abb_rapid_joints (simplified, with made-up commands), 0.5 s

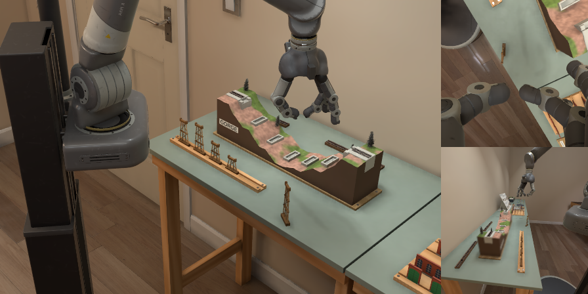R joints 51 16 48 110 -32 68 -22, 538 -75 316, 4 0 -100, 99 10 4, 11, tips 0 -18 165, 30 76 183, 0 16 168, -30 77 184. Torso joints 884. Base. Camera 170 -1390 1048, 11 84 -52, 99 -12 1
MoveAbsJ [51.3,16.0,48.3,109.6,-32.2,68.0,-21.7], v10, fine, tool0;
g_MoveTo 10.5;
Set_thumb [0.0,-17.8,165.0];
Set_index [30.3,76.1,182.6];
Set_middle [0.0,16.1,168.4];
Set_ring [-30.3,77.2,183.6];
Set_torso [883.5];
Set_base [0.0,0.0,0.0];

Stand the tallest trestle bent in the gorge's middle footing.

MoveAbsJ [51.8,15.7,48.3,110.2,-31.8,67.5,-22.0], v20, fine, tool0;
g_MoveTo 26.8;
Set_thumb [0.0,-28.3,175.5];
Set_index [30.3,43.2,185.4];
Set_middle [0.0,22.4,176.0];
Set_ring [-30.3,52.3,187.2];
